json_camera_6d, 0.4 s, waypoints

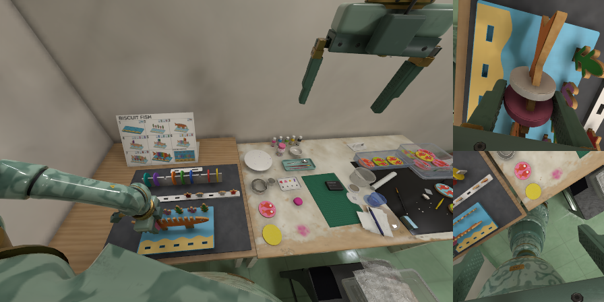R 200 -90 264, 0 70 71, 96 19 -18, 110. L -272 283 593, 0 69 72, -9 -72 69, 50. Base. Camera 720, 0 -70 -71
{"right": {"position": [0.200, -0.090, 0.264], "rotation": [0.263, -0.688, 0.677, 0.965, 0.188, -0.184], "gripper": 0.110}, "left": {"position": [-0.272, 0.283, 0.593], "rotation": [-0.996, 0.064, -0.062, -0.089, -0.721, 0.687], "gripper": 0.050}, "base": [0.000, 0.000, 0.000]}

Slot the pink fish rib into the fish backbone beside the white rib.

{"right": {"position": [0.200, -0.090, 0.265], "rotation": [0.263, -0.688, 0.677, 0.965, 0.188, -0.184], "gripper": 0.110}, "left": {"position": [-0.272, 0.284, 0.593], "rotation": [-0.996, 0.064, -0.061, -0.088, -0.721, 0.688], "gripper": 0.057}, "base": [0.000, 0.000, 0.000]}
